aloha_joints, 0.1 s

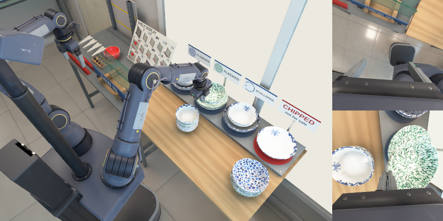R joints -25 49 -48 76 17 51 -93, 605 -273 170, 20 -5 -98, 94 -25 21, 3. L joints -5 -8 -3 97 -20 92 2, 330 308 383, 0 0 -100, 0 -100 0, 110. Torso joints 532. Base. Camera -150 -604 1084, 50 38 -78, 56 -83 -5
[-0.093, -0.132, -0.044, 1.685, -0.356, 1.604, 0.040, 1.00, -0.429, 0.850, -0.838, 1.329, 0.291, 0.892, -1.619, 0.03, 0.532, 0.000, 0.000, 0.000]

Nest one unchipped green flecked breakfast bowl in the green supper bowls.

[-0.093, -0.133, -0.045, 1.686, -0.355, 1.604, 0.040, 1.00, -0.372, 0.968, -0.794, 1.165, 0.312, 0.915, -1.570, 0.00, 0.532, 0.000, 0.000, 0.001]
